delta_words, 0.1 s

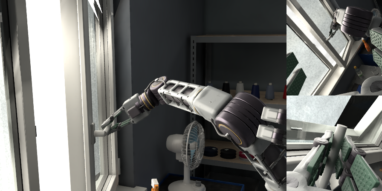R -125 336 1221, -83 55 7, 55 83 -4, 16. L 246 173 591, -37 7 93, 89 31 34, 112. Camera 1856, 0 18 98, 100 2 0

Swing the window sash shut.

R left 38 down 4 away 2 tipnear 1 cw 5 close 16 L right 1 tipaway 0
